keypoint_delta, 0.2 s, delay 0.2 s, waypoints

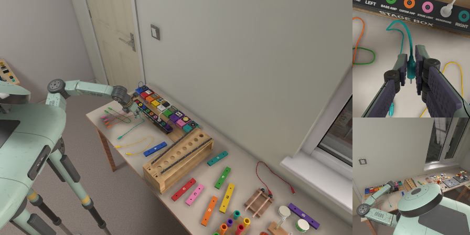R -254 965 1024, 22 92 33, 82 1 -57, 11. Base. Camera 1108, -1 70 72, 100 1 0

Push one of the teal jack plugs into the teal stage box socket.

R599507506524467548519467556 B500500500
